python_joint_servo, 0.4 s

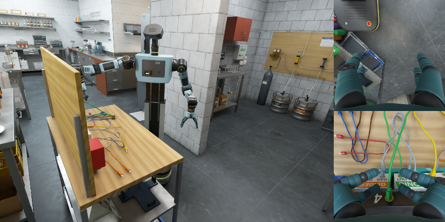R joints 54 66 -42 83 75 -103 -31, 485 -455 1075, -2 2 -100, 76 65 0, 36, tips 19 -26 111, 19 26 110, -19 26 110, -19 -27 111. L joints -29 14 14 121 19 -95 -94, 272 339 834, 0 0 -100, 0 100 0, 112, tips 19 66 131, 19 -66 131, -19 -66 131, -19 66 131. Torso joints 813. Base. Camera 1660 188 1540, -92 -3 -39, -6 100 5
right.servo_j([0.936, 1.151, -0.730, 1.444, 1.310, -1.790, -0.547])
right.gripper.move(0.036)
right.move_thumb(0.019, -0.026, 0.111)
right.move_index(0.019, 0.026, 0.110)
right.move_middle(-0.019, 0.026, 0.110)
right.move_ring(-0.019, -0.027, 0.111)
left.servo_j([-0.504, 0.248, 0.236, 2.118, 0.326, -1.655, -1.637])
left.gripper.move(0.112)
left.move_thumb(0.019, 0.066, 0.131)
left.move_index(0.019, -0.066, 0.131)
left.move_middle(-0.019, -0.066, 0.131)
left.move_ring(-0.019, 0.066, 0.131)
torso.move(0.813)
base.move(0.000, 0.000, 0.000)

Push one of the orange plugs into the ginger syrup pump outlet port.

right.servo_j([0.843, 1.286, -0.679, 1.766, 1.426, -1.784, -0.331])
right.move_thumb(0.019, -0.027, 0.111)
right.move_index(0.019, 0.028, 0.111)
right.move_middle(-0.019, 0.027, 0.111)
left.servo_j([-0.502, 0.248, 0.235, 2.116, 0.325, -1.656, -1.637])
